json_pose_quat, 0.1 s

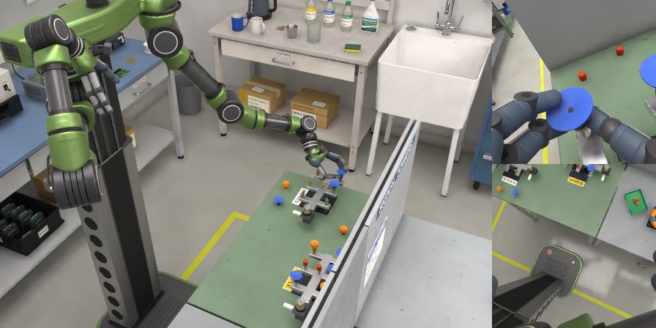R 229 -235 1604, 32 23 -92, 47 -88 -5, 126, tips 0 -75 146, 12 74 147, -12 74 147. L 645 493 962, 89 -2 -45, -23 -89 -41, 12, tips 0 15 143, 12 -19 146, -12 -9 146. Base. Camera 1125 -1133 2285, -39 70 -61, 88 47 -3
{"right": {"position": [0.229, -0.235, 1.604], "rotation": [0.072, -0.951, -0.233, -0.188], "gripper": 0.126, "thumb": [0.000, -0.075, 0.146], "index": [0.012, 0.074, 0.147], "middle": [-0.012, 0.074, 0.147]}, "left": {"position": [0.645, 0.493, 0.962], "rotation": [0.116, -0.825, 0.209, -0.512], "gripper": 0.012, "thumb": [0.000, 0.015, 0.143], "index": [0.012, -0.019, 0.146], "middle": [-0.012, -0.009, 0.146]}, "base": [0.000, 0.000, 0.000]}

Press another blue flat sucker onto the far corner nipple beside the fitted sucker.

{"right": {"position": [0.232, -0.232, 1.605], "rotation": [0.072, -0.952, -0.233, -0.187]}, "left": {"position": [0.643, 0.493, 0.955], "rotation": [0.107, -0.834, 0.205, -0.501], "gripper": 0.000, "thumb": [0.000, 0.006, 0.140], "index": [0.012, -0.009, 0.144], "middle": [-0.012, 0.002, 0.142]}}
